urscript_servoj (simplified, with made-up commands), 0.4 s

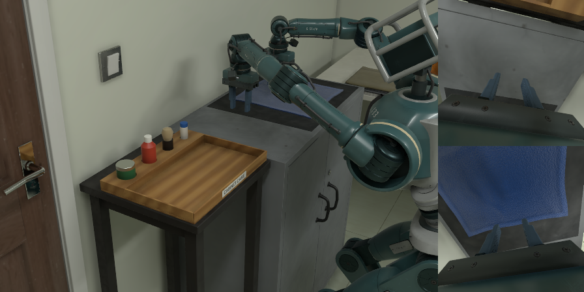R joints 124 28 -123 64 -57 91 -60, 562 -240 90, 0 -1 -100, -100 4 0, 46. L joints 117 -4 -118 40 129 -94 127, 570 16 86, -1 0 -100, 100 -3 -1, 45. Torso joints 259. Base. Camera -221 1447 767, 46 -76 -45, -85 -52 0
right: servoj([2.1724, 0.4937, -2.1504, 1.1253, -1.0004, 1.5816, -1.0522])
right: rq_move(148)
left: servoj([2.0371, -0.0721, -2.0524, 0.6976, 2.2521, -1.6404, 2.2112])
left: rq_move(150)
set_torso([0.259])
set_base([0.000, 0.000, 0.0000])

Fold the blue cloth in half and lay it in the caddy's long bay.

right: servoj([2.1724, 0.4946, -2.1505, 1.1255, -1.0003, 1.5815, -1.0530])
left: servoj([2.0371, -0.0732, -2.0527, 0.6964, 2.2519, -1.6409, 2.2099])
set_base([0.000, -0.008, 0.0000])
